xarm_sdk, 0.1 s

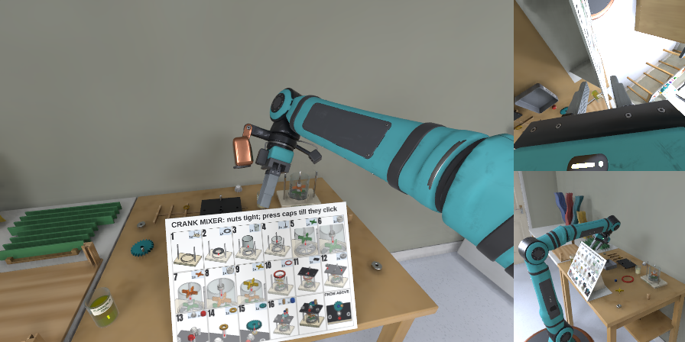R 373 268 1083, -53 27 -80, -85 -18 50, 40. Base. Camera -66 252 1393, 88 6 -47, 7 -100 -1
arm.set_servo_cartesian([372.7, 267.9, 1082.7, 148.2, 18.9, -89.2])
arm.set_gripper_position(308)
base.move(0.0, 0.0, 0.0)

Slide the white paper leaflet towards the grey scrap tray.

arm.set_servo_cartesian([358.8, 275.1, 1060.3, 148.2, 18.9, -89.2])
base.move(0.0, -0.1, 0.0)
